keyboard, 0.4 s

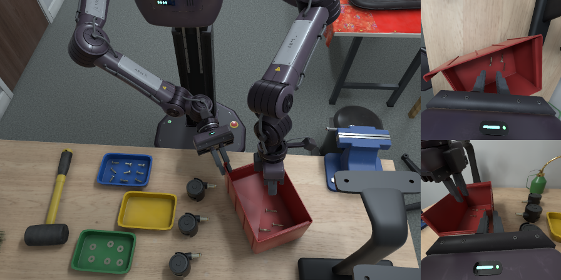R 8 836 451, 35 18 -92, -94 3 -35, 9. L 129 817 388, 7 97 -23, -5 -23 -97, 23. Camera 936, -3 83 55, 100 4 0

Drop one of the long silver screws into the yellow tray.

R> x1 L> d1 f8 s2 e1
